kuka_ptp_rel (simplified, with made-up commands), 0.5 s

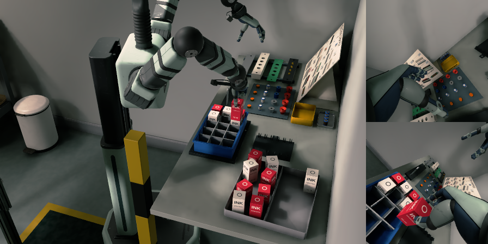R joints 147 18 29 120 -3 -16 -61, 417 -32 197, -1 -1 -100, 28 96 -1, 22, tips 12 16 104, 12 63 106, 5 37 53, -8 37 47. L joints 170 36 34 117 51 -19 -19, 469 227 344, 0 0 -100, -100 0 0, 81, tips 13 10 103, 18 -89 104, 3 -89 105, -11 -90 102. Torso joints 762. Base. Camera 359 -1401 1076, -10 81 -58, 99 10 -3

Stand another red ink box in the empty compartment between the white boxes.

R: PTP_REL {A1 -4.15, A2 -8.49, A3 5.98, A4 4.61, A5 0.24, A6 12.43, A7 5.97}
R: GRIP(6.7)
R: SET_thumb({thumb_x -0.1, thumb_y 0.1, thumb_z -0.1})
R: SET_index({index_x -0.4, index_y -0.1, index_z 0.1})
L: PTP_REL {A1 -0.22, A2 -0.18, A3 0.07, A4 -0.14, A5 -0.07, A6 0.03, A7 0.07}
